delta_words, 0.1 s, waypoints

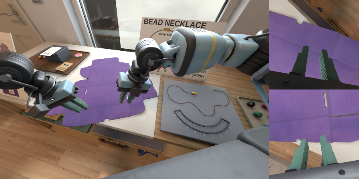R -38 333 230, -36 93 -9, 91 37 21, 24. L -209 333 192, 35 93 7, -91 36 -20, 24. Base. Head -13 49. Camera 1228, 0 76 65, 100 0 0

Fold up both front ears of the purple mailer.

R right 15 up 24 away 4 tipaway 2 tipright 7 open 1 L left 16 up 24 near 3 tipnear 1 tipleft 7 B500500500 E499498
